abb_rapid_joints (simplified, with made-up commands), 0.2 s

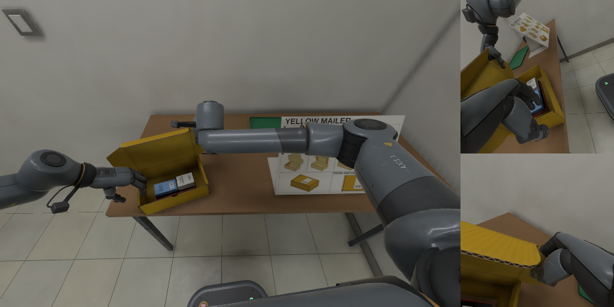R joints 69 38 -77 102 36 -66 94, 617 54 916, 4 22 -97, 100 -2 4, 0, tips 17 38 123, 24 53 124, 6 52 124, -13 50 121. L joints 79 100 -116 112 -35 31 94, 440 274 861, -1 0 -100, -40 92 0, 42, tips 17 -18 123, 26 -75 124, 6 -76 124, -15 -76 121. Torso joints 625. Base. Head -7 49. Camera 128 -9 1377, 66 -8 -75, -12 -99 0
T_ROB_R: MoveAbsJ [68.8,37.9,-76.6,101.6,36.0,-66.4,93.7], v10, fine, tool0;
T_ROB_R: g_MoveTo 0.0;
T_ROB_R: Set_thumb [16.7,38.4,123.4];
T_ROB_R: Set_index [24.1,53.2,124.1];
T_ROB_R: Set_middle [5.6,51.6,124.5];
T_ROB_R: Set_ring [-12.8,49.6,120.7];
T_ROB_L: MoveAbsJ [78.6,99.6,-115.6,111.6,-34.5,31.2,93.9], v10, fine, tool0;
T_ROB_L: g_MoveTo 41.6;
T_ROB_L: Set_thumb [16.7,-17.6,123.3];
T_ROB_L: Set_index [26.1,-75.3,124.2];
T_ROB_L: Set_middle [5.6,-76.1,124.4];
T_ROB_L: Set_ring [-15.2,-76.5,121.4];
Set_torso [625.1];
Set_base [0.0,0.0,0.0];
Set_head [-6.9,48.7];

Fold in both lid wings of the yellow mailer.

T_ROB_R: MoveAbsJ [68.8,37.9,-76.6,101.5,36.0,-66.6,93.8], v10, fine, tool0;
T_ROB_R: Set_thumb [19.6,59.2,114.8];
T_ROB_R: Set_index [23.1,44.5,119.5];
T_ROB_R: Set_middle [5.6,43.9,120.6];
T_ROB_R: Set_ring [-12.8,44.9,118.3];
T_ROB_L: MoveAbsJ [78.5,99.6,-115.5,111.6,-34.2,31.1,93.7], v10, fine, tool0;
T_ROB_L: g_MoveTo 42.0;
T_ROB_L: Set_thumb [16.7,-17.3,123.3];
T_ROB_L: Set_index [26.2,-75.0,124.4];
T_ROB_L: Set_middle [5.6,-76.3,124.4];
T_ROB_L: Set_ring [-15.7,-76.2,121.3];
